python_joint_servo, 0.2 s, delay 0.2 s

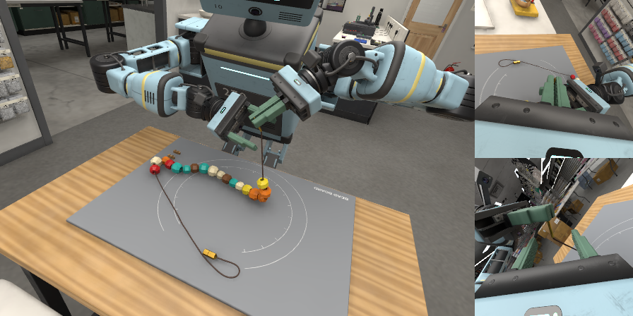R joints 114 21 -91 116 -12 -22 -47, 454 167 201, 28 96 1, 74 -21 -64, 68. L joints 146 67 -92 132 88 -49 46, 485 162 242, 56 -57 -60, -55 -80 25, 4. Torso joints 327. Base. Camera 961 307 475, -78 -29 -56, -42 90 11
right.servo_j([1.998, 0.359, -1.597, 2.024, -0.207, -0.381, -0.818])
right.gripper.move(0.068)
left.servo_j([2.540, 1.172, -1.598, 2.309, 1.535, -0.860, 0.796])
left.gripper.move(0.004)
torso.move(0.327)
base.move(0.000, 0.000, 0.000)

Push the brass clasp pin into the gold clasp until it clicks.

right.servo_j([2.016, 0.366, -1.594, 2.017, -0.193, -0.367, -0.813])
right.gripper.move(0.025)
left.gripper.move(0.000)
